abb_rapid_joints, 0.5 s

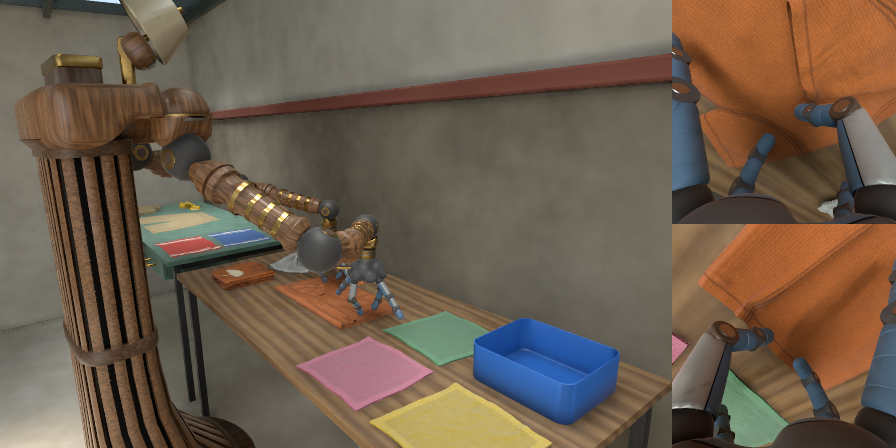R joints 72 62 -101 104 60 -88 35, 597 -386 37, 0 1 -100, 100 2 0, 45, tips 0 -32 179, 146 0 157, 0 33 178, -146 0 157. L joints 13 69 -96 72 71 -78 57, 719 -46 34, 0 0 -100, -100 9 0, 45, tips 0 32 179, 143 0 161, 0 -32 179, -147 0 157. Torso joints 381. Base. Camera -379 -1419 649, 62 75 -22, 77 -64 -4
T_ROB_R: MoveAbsJ [71.8,61.5,-100.7,104.3,60.1,-87.5,34.5], vmax, fine, tool0;
T_ROB_R: g_MoveTo 45.1;
T_ROB_R: Set_thumb [0.0,-32.1,178.8];
T_ROB_R: Set_index [145.8,0.0,157.5];
T_ROB_R: Set_middle [0.0,32.6,178.5];
T_ROB_R: Set_ring [-146.2,0.0,157.4];
T_ROB_L: MoveAbsJ [12.8,68.9,-95.9,71.9,71.5,-78.2,56.9], vmax, fine, tool0;
T_ROB_L: g_MoveTo 44.8;
T_ROB_L: Set_thumb [0.0,32.5,178.6];
T_ROB_L: Set_index [142.6,0.0,160.6];
T_ROB_L: Set_middle [0.0,-32.0,178.5];
T_ROB_L: Set_ring [-146.5,0.0,157.0];
Set_torso [381.0];
Set_base [0.0,0.0,0.0];

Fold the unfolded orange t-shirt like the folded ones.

T_ROB_R: MoveAbsJ [70.0,62.4,-98.2,103.4,61.1,-89.2,39.1], vmax, fine, tool0;
T_ROB_R: g_MoveTo 45.3;
T_ROB_R: Set_thumb [0.0,-31.8,178.8];
T_ROB_R: Set_index [146.4,0.0,157.9];
T_ROB_R: Set_middle [0.0,32.7,178.5];
T_ROB_R: Set_ring [-146.4,0.0,157.7];
T_ROB_L: MoveAbsJ [11.9,70.2,-94.3,70.3,72.5,-79.4,55.5], vmax, fine, tool0;
T_ROB_L: Set_thumb [0.0,32.7,178.6];
T_ROB_L: Set_index [146.4,0.0,156.9];
T_ROB_L: Set_middle [0.0,-32.1,178.5];
T_ROB_L: Set_ring [-146.2,0.0,157.3];
